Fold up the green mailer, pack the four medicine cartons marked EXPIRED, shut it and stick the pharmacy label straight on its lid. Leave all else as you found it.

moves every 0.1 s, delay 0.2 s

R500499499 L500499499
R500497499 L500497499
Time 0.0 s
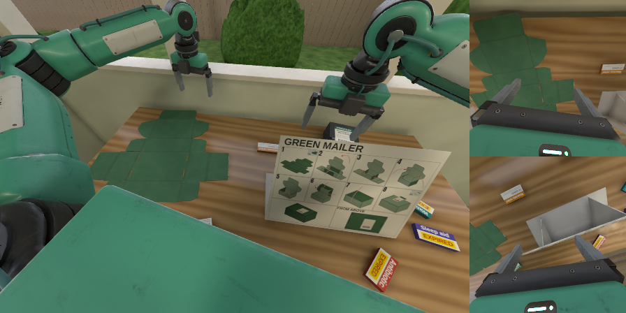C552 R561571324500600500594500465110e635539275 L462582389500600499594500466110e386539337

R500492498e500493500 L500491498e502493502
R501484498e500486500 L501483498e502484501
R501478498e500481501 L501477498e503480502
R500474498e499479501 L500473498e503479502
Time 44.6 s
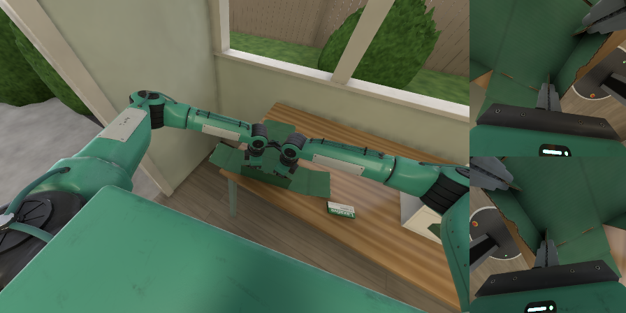C552 R552656341500600501566500575002e623580285 L519657351499600500500500400002e431575353

R517500508500539500500 L493500516500461500500
R518500506500540500500e505504494 L491499516500460500500e492503498
R519499504500540500500e506503493 L488499515500460500500e491502498
R519499502500539500500e507504492 L487499513500461500500e489505497
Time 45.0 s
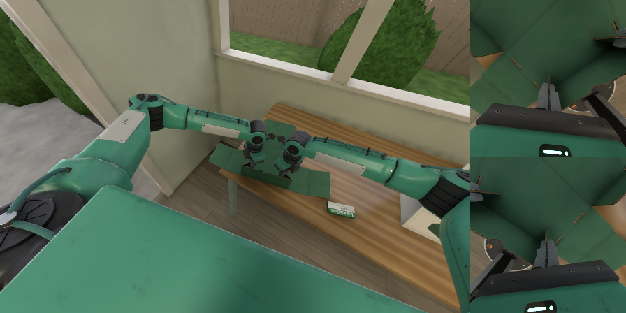C552 R558656344500600500595500532002e624582283 L518657358499600499551500414002e429577352

R519500500499540500500e507506491 L485500512500460500500e488505497
R518500498499537500510e507505491 L485499510499463501510e490502498
R512500497499524500509 L490499506499476501509e494503498
R505499498499510500510 L496499502500490500510e498503499
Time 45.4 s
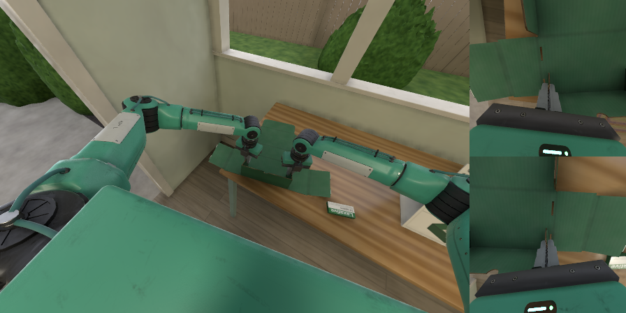C552 R565657345500600500598500481006e627583280 L513658363499600499587500450003e425578351

R502499499500504500500 L498499500501497500500
R501496499 L498496500501498500504
R499480499500501500500 L500480501
R497465501500500500496 L502466506
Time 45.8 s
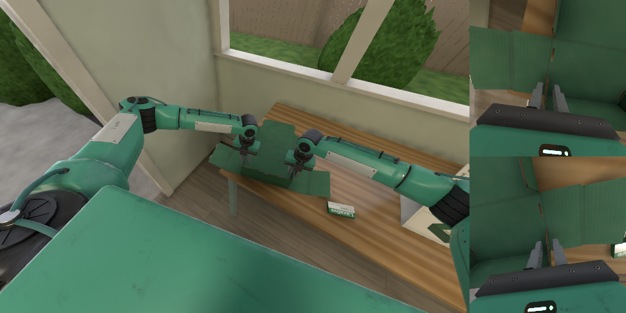C552 R567656344499600499594500465022e629584278 L511657364499600498594501465023e423578351

R491470504 L507471520
R485486508500500500493 L512487534500500500504
R481496510 L515497544e528497505
R480499511501500500496 L515501547e530498504
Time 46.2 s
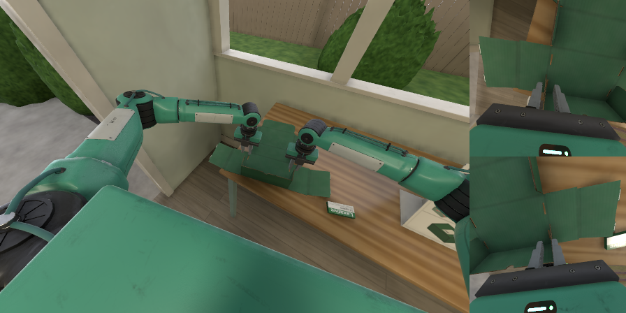C552 R564646346499600499594500465011e629580280 L513647371499600499594500465027e423574352

R479499510 L515500547e533500503
R480499509501500499495 L515500545502500499500e535501502
R482503508 L514501541
R486510507501500500500 L511504533502500500503
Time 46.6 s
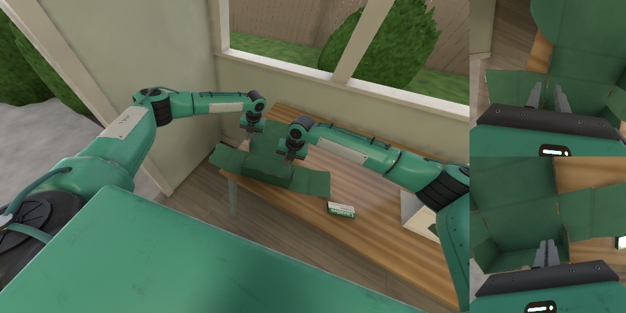C552 R556645351499600500594500465000e622580285 L519647391499600498594500465027e435573353

R491518504 L507508519
R495524502e491511503 L503511507501500500500
R497528500e491512502 L500513500
R497530500e491515500 L499513499
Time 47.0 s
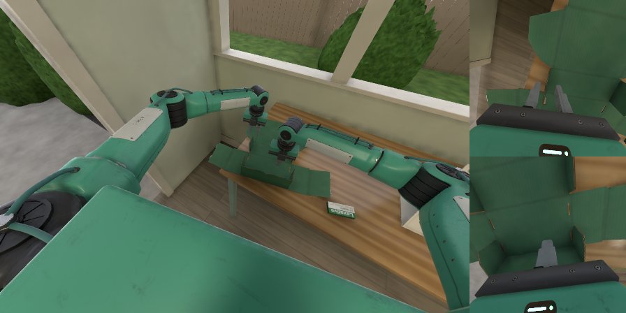C552 R550651354500600500594500465000e616583289 L523650403499600499594501466030e447575353

R498531499e491517499 L500513499
R499529499e492515499 L500513499
R499523500 L500512498
R500515500 L500510498
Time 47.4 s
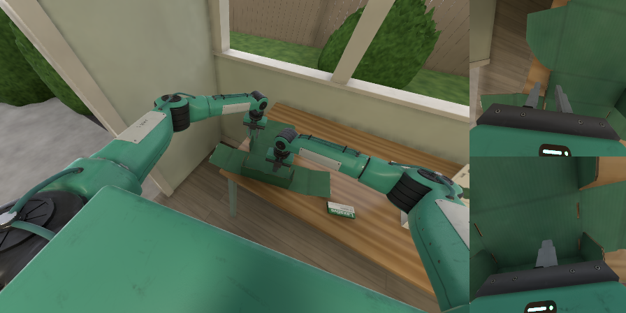C552 R550665354500600500594500465000e613589289 L524657404499600500594501466030e449578352

R500507498 L500505499
R500505498
hold
hold
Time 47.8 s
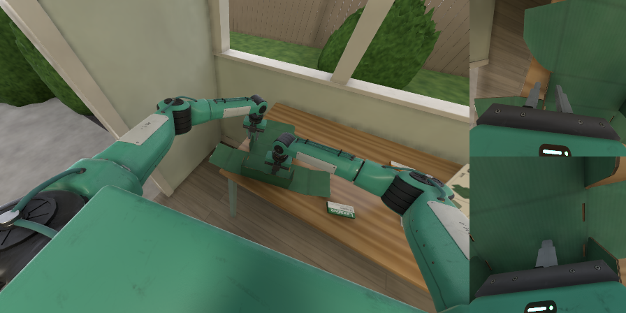C552 R550670355500600501594500465000e611592289 L524660404499600500594501466030e450580352

L498499500500499500489
L496499501500499500483
L498499500
L501499499500500500495
L502499498
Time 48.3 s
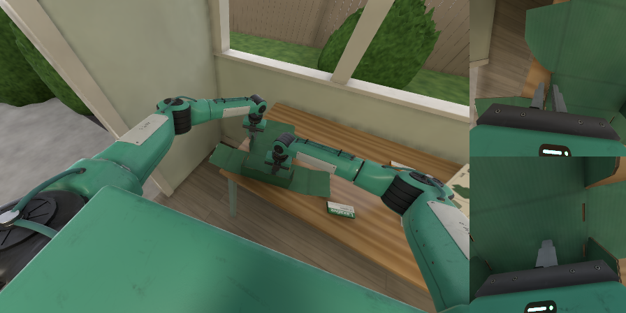C552 R550670355500600501594500465000e611592289 L523660404499600500594501466013e450580352

L502499498500500500493
L502499498
L501498498501500500500
L499492493504500498500
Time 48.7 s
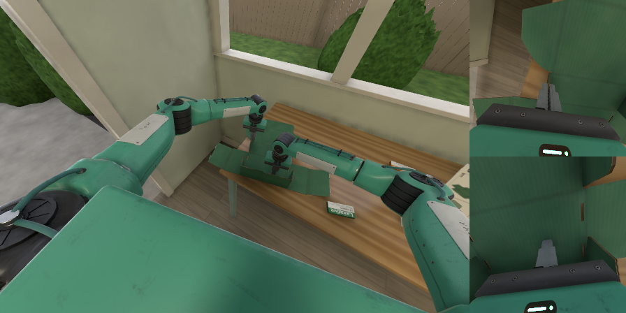C552 R549670355500600501594500465000e611592289 L524660404499600500594500466002e450580352

L496486486508500497500
L494482479509501496500
L494483475507501496500
L496487473505502497500e476492500
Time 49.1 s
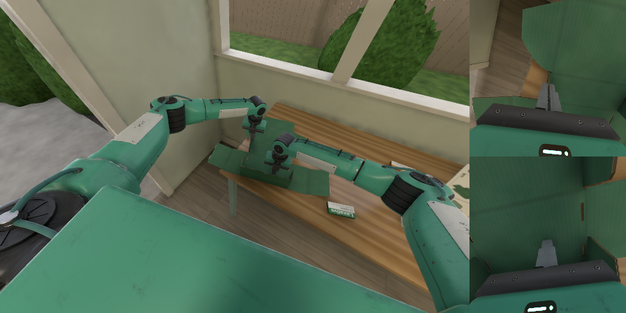C552 R549669354500600500594500465000e611592289 L522657401502599512595502468002e439578353

L497491472505502497500e480492500
L496495471505503497500e479498498
L495498470505503496500e480502497
L495501469505503497500
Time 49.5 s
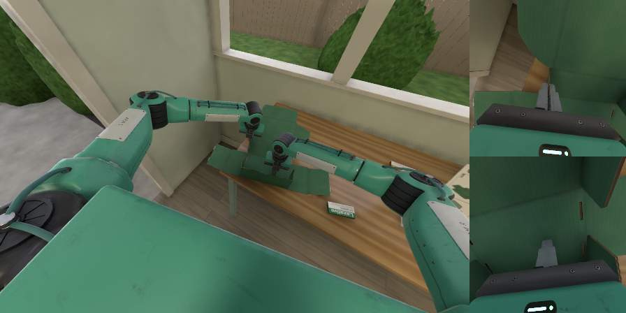C552 R549669354500600500594500465000e612592289 L519653394506597525595502469003e431575353

L496503470506503497500
L497508472505503498500
L497513474504504498500
L496517475503504498500
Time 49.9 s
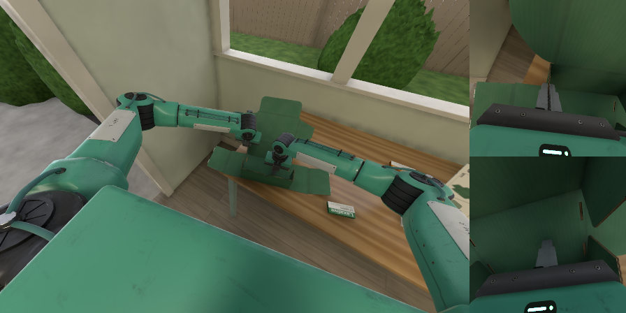C552 R550670354500600500594500465000e612592290 L516652384512591539595501470003e422576352

R502501501 L497520477503504499500
R503483501 L499517484500503500500
R505462501
R505449499e513473502
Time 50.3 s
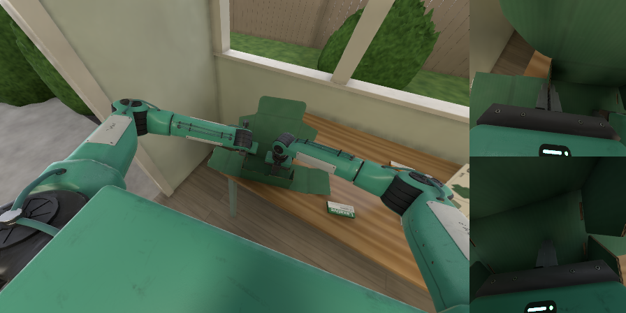C552 R550669355500600500594500465000e613591290 L514655376517585550595500468003e417581350

R505449498 L501511497
R512459496500499502500
R521470494501499504500
R534485491502500506500
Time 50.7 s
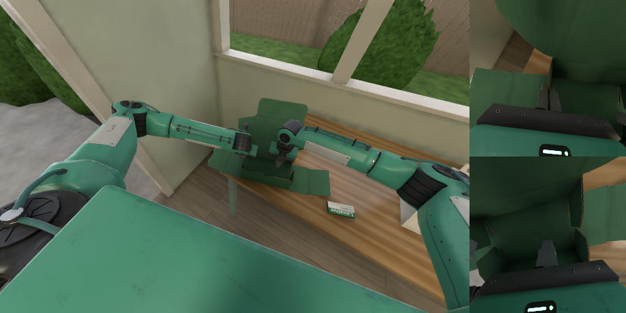C552 R551651355500600501594500465000e617583290 L514655375517585550595500468002e417581349

R543495488502500507500
R548501487502500508500e537499461
R547502487503500509500
R546504486503500508500
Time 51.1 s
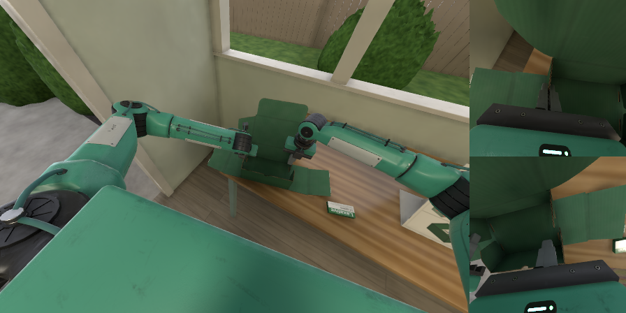C552 R565642351492600504594509466000e630580280 L514655375517585550595500468002e417581349

R546507486502500508500
R544511486502500507500
R544514485502500506500
R544516484502500506500e515502465
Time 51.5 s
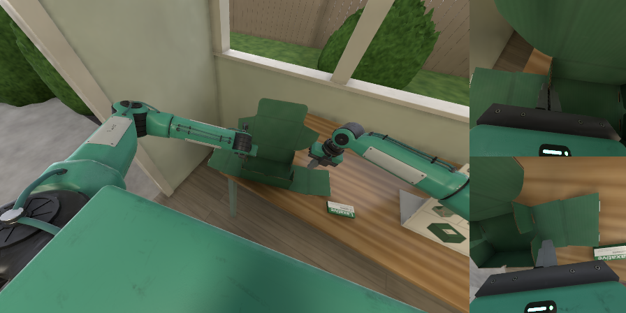C552 R585644345479598508592522466000e643581262 L514655375516585550595500468002e416581350

R543516485502500506500e512502469
R542516485502500506500e510502471
R537517486502500506500
R525522491
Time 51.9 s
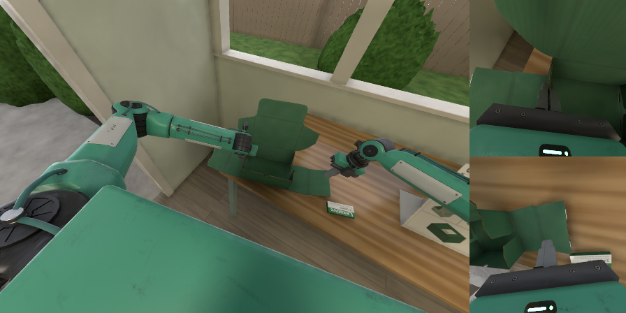C552 R605651338471595511589532468000e650582246 L514656376516585550595500468002e416581350

R512526496501500501500
R503524499
R499519500
R498515501
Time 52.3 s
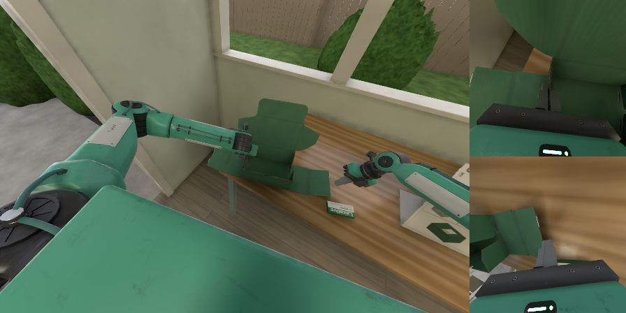C552 R616660334465593514587537469000e651585239 L514656376516585549595500468002e416581350

R499513501
R499507500
R499502500
hold
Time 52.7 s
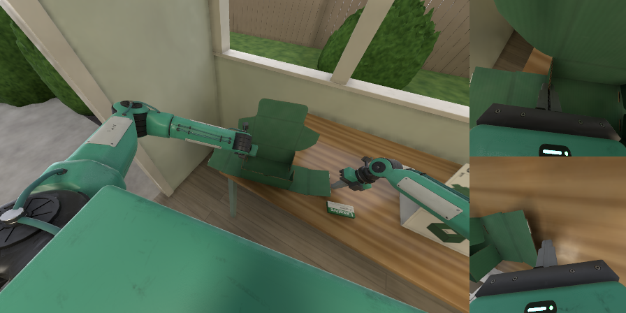C552 R616668334465593514587537468000e650589240 L514656375517585549595500468002e416581350

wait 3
R500499501
hold
hold
R499500501
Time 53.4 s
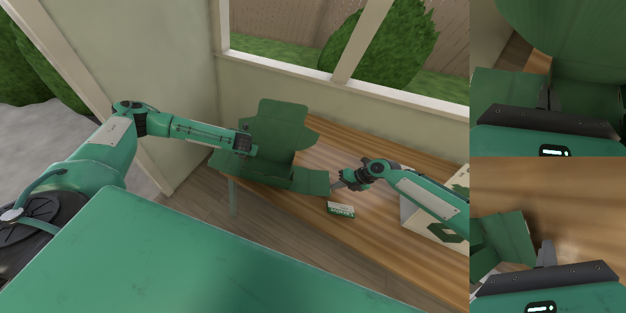C552 R616668334465593514587537469000e650589240 L514656375517585549595500468002e416581350

hold
hold
L500512496
L499514494
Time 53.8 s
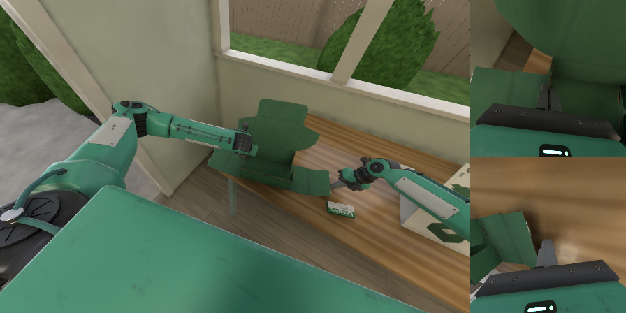C552 R616668334465593514587537469000e650589240 L514656375517585549595500468002e416581350

L498515493
L498516493
L498516493
L499516493
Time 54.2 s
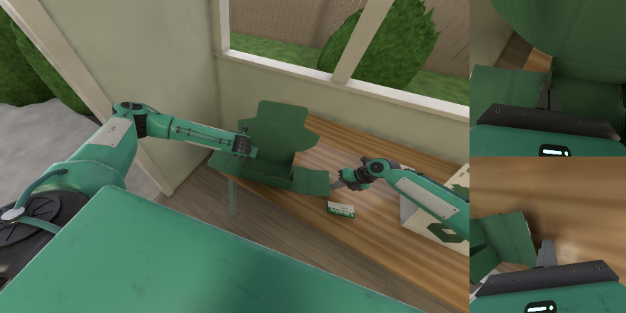C552 R616668334465593514587537469000e649589240 L513657374517585550595500468002e416582349

hold
hold
hold
hold
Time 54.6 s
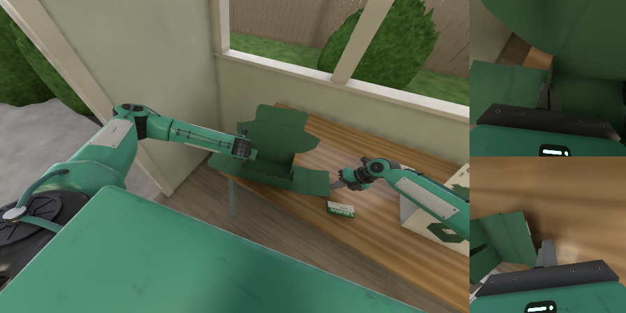C552 R616668334465593514587537469000e650589240 L513658372517585550595500468002e416583349

hold
R490498503500498500500
R480496507500497500500
R476483508e498495513
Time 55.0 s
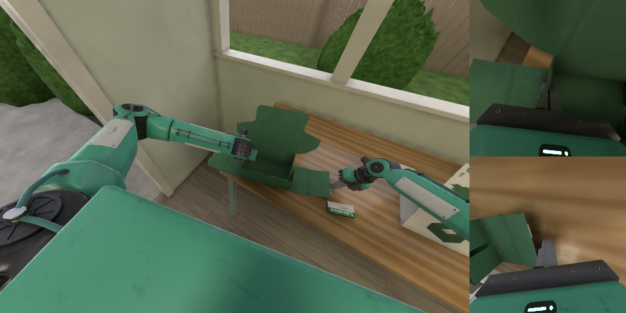C552 R616668334465593514587537469000e649589240 L513659372517585549594500467002e416583349

R477469507500499501520e501488510 Le503499501
R476463507
R479463506500500500540
R479464506
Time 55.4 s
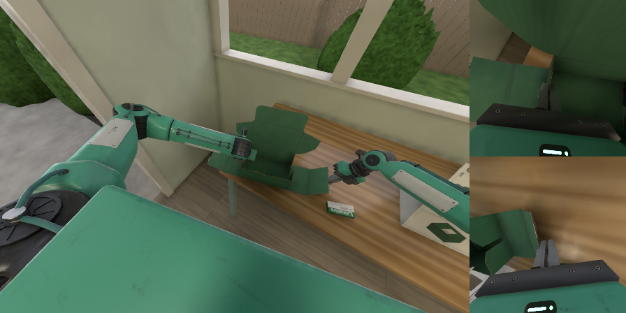C552 R606659338464593513588538471015e649586244 L513659372516585550595500468002e416583349

R475466507500500500520
R470471509
R466477511500500500514 L499507498
R463485512e489498526
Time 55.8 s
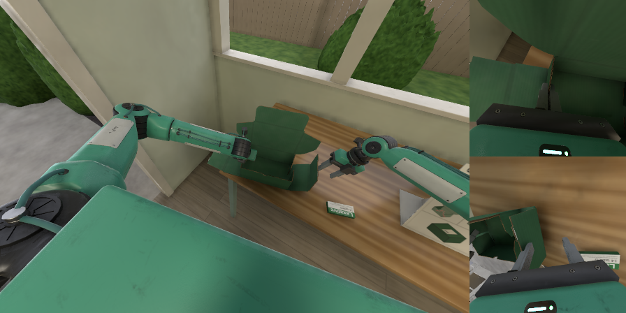C552 R596644341465593513588538471061e649582247 L513659372517585550595500468002e416582349

R462493512499500500500e487499528
R462503512499500497500e483502531
R465512511498500494500
R470517509
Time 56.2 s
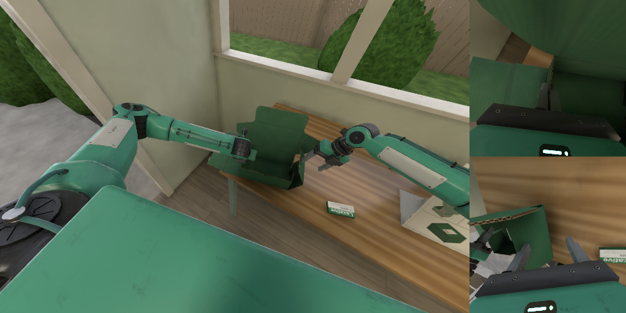C552 R580638346465593512588537471075e645581257 L513659372517585549594500467002e416582349

R477518507499499498495
R483517504
R486515503500500499491
R489514503
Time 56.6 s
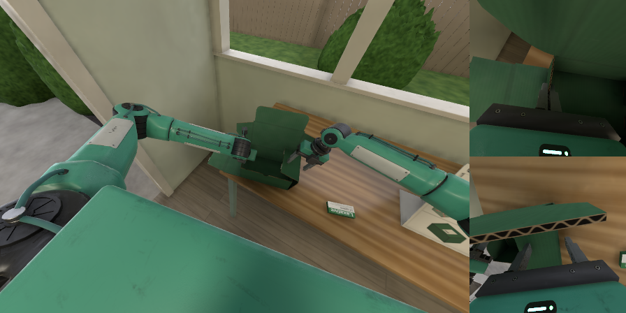C552 R568646350470595510590531470070e638584268 L513659372517585549594500467002e416582349

R492515502500500499492
R497519500499500497500
R501524499498500494488
R504523499497500491500
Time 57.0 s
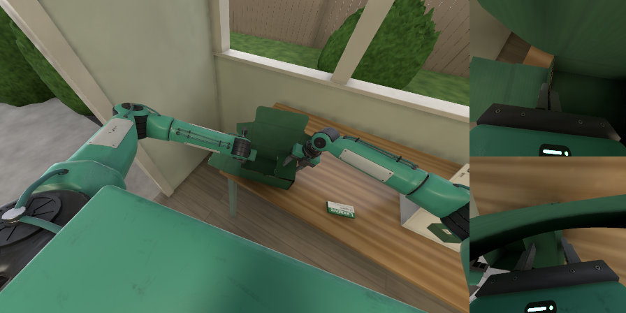C552 R564654351473596510591529470054e633588272 L513659372517585549594500467002e416582349

R505521498496500488487e487500515
R506517498496500487500e487496516
R506516498497500488490
R508513498498500490488
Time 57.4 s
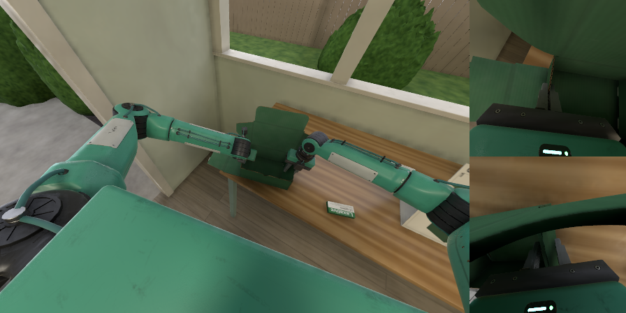C552 R566661351486599505594515469029e630589276 L513659372517585549594500467002e416582349

R507511499500500492490
R506508502504500493500
R505506505509500495494
R506502507512499496500
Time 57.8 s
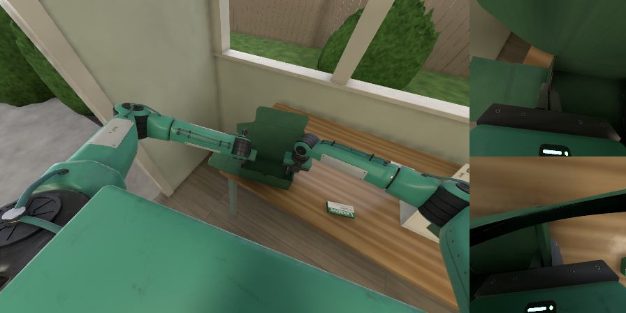C552 R568665351500600504595501468013e626588280 L513660372517586549594500467002e417582349

R505501508512500496500
R504502506508501498500
R502503504504501499500
R502507503
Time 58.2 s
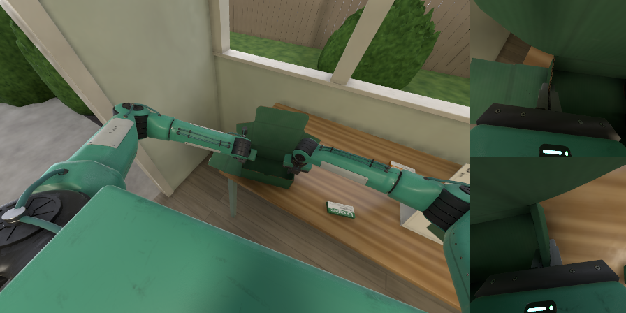C552 R569665353506598518595500469009e628588278 L513659372517586548594500467002e416582349

R502512503
R502517502
R502521502
R502524501e496507501
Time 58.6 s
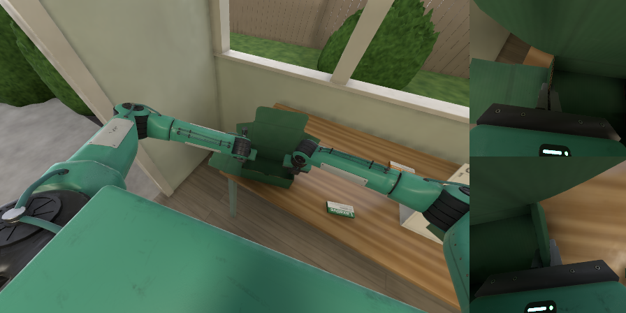C552 R570666354506598520595500470009e628588279 L513660373517586548594500467002e417583350

R502525500e495509501
R502525500
hold
hold
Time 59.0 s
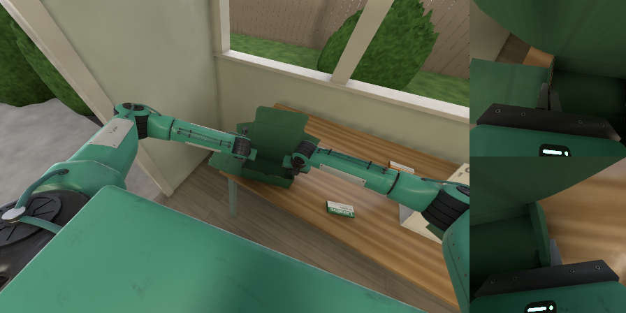C552 R570667354506598521595500470009e628589280 L513660374517586548594500467002e417583350

hold
hold
hold
R501525500
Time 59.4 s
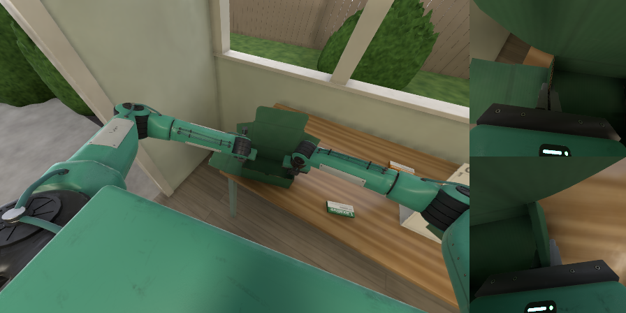C552 R570668354506598520595500469009e628589280 L513660374516586548594500467002e417583350

R501526500
hold
hold
R501526500
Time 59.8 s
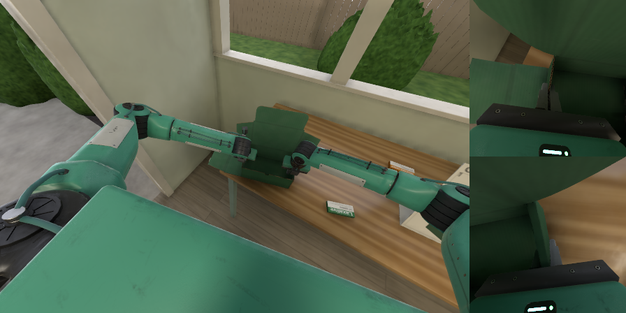C552 R570668355506598520595500469009e628589280 L513660374516586548594500467002e417583351

hold
hold
R502526500
R503526500
R503526499
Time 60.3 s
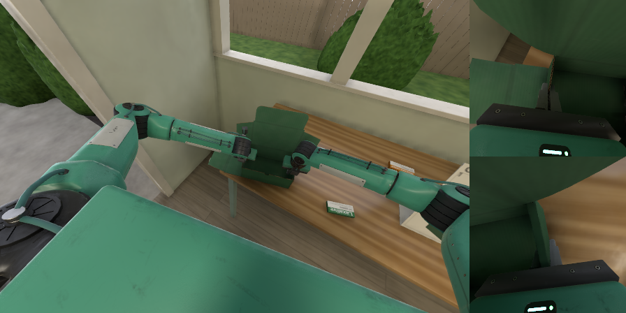C552 R570668355506598520595500469009e628589280 L513660374516586548594500467002e417583351

R504526499
hold
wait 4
R503514502500500500503
R502504504499499500512
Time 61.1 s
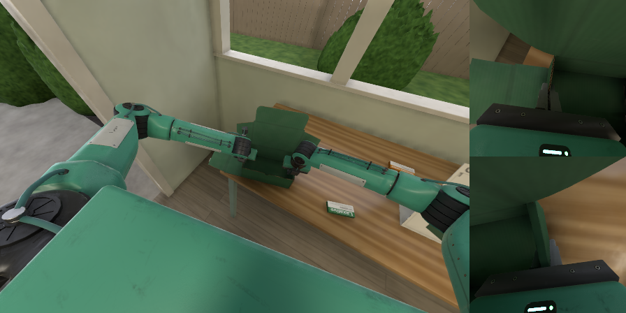C552 R570668354506598520595500469009e628589279 L514660374517586548594500467002e417583350

R502496503497499501500
R502492497494500502513
R503493487489500503500
R503495478487502504514e503495499
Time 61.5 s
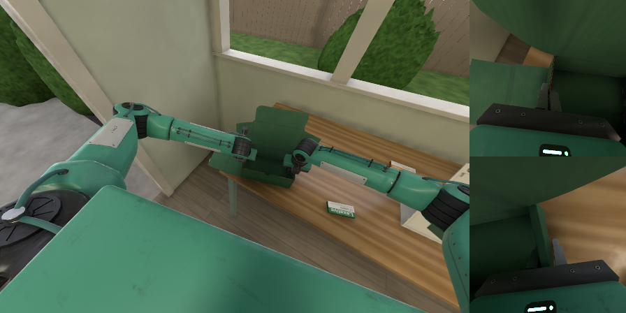C552 R570666353505599516596500471032e627588278 L513659372516586548595500467002e416582349

R502498476491513504500e505498495
R499499477495524502512
R497500478498529501500
R496501480500530500500
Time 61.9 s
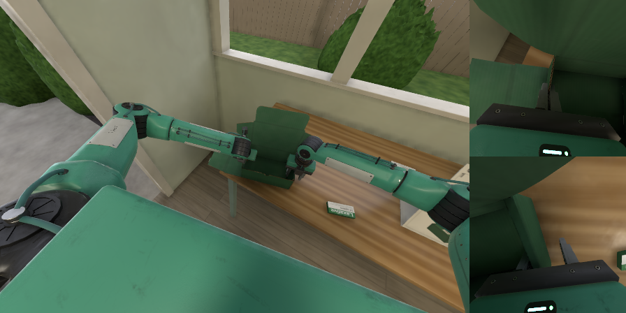C552 R571665345500600501591501458058e629587277 L513659372517586548594500467002e416582349

R495501486500531500500
R493500492500531500500e498507499
R491500494500531500500e496507501
R491500495499532500500e495509501
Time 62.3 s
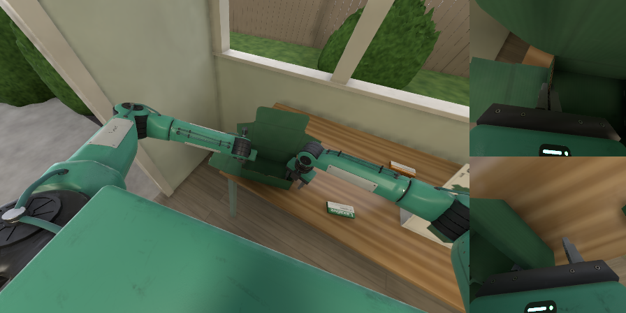C552 R569665338499600501562501422061e631590272 L513659372517586548594500466002e416582349

R491501496499531500500e494510501
R491501497500531500500e493510501
R492500498500531500500e493510501
R493500500500531499500e493510502
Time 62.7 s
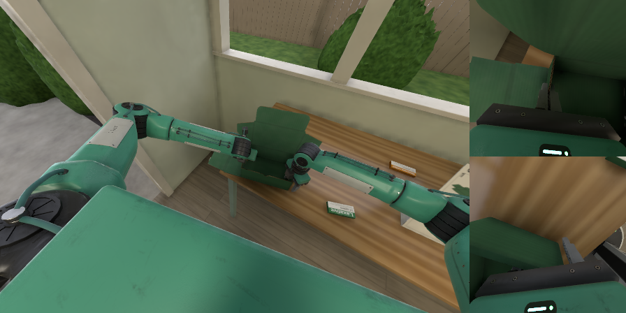C552 R564665336499600500520501402061e630593272 L513659372517586548594500466002e416582349

R494501502500527499500e493508503
R496500505500521500500
R501500510500512500500
R504500514
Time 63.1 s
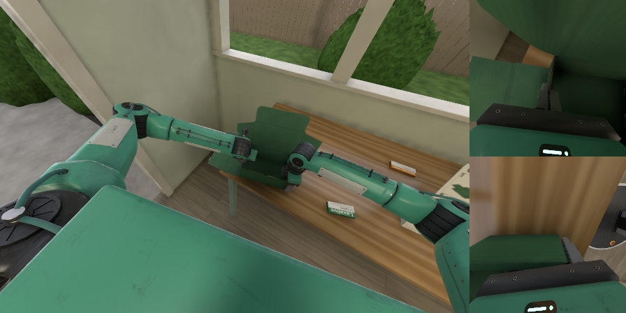C552 R561665337500600501477501403061e627597273 L513659372517586548594500466002e416582349

R503500510
hold
R500499501500500500500
hold
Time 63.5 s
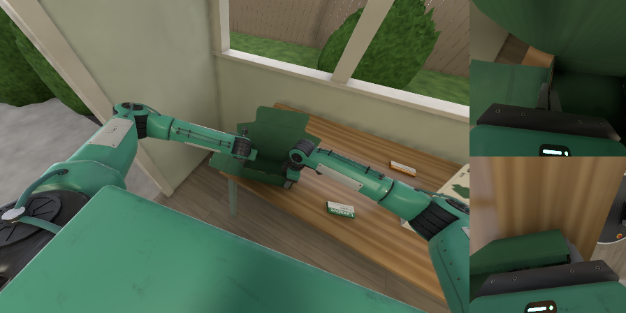C552 R562665341500600501471500404061e625598274 L513659372517586548594500466002e416582349

hold
R503500500
R505501500500499500500
R505504499
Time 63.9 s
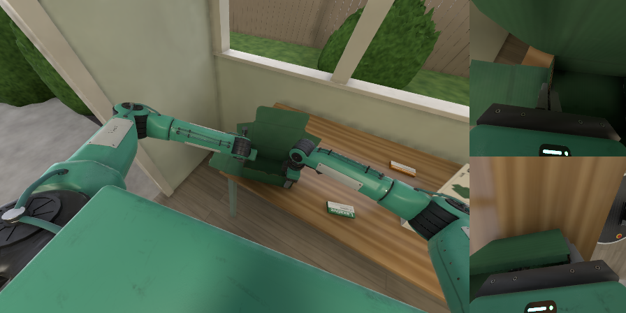C552 R562665341500600500471500404061e625598275 L513659372517586548594500466002e416582349

R503508499
R502511498
R502513498
R502513499
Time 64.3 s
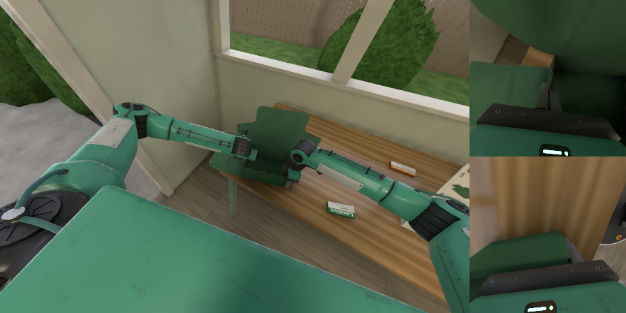C552 R564667342500600501472501404060e625599274 L513659372517586548594500466002e416582349

R502513499
R501517499
R502519498
R502520498
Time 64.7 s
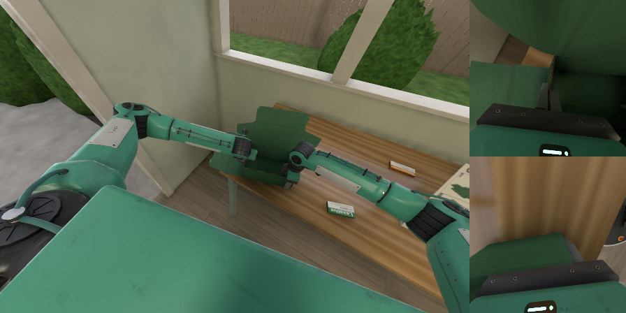C552 R564669342500600501473501404061e625600275 L514659373517586548594500466002e417582350

hold
hold
hold
R501514498
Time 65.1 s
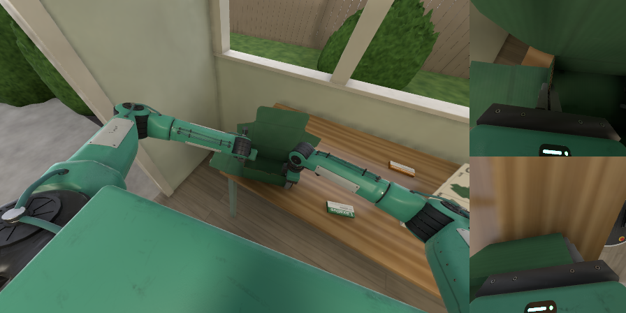C552 R564669343501600501473502404061e625600275 L514660373517586548594500466002e417582350

R501508498e500500500
R501503498 L499504499
R501498498 L499502500497500501500
R501498498 L499499501
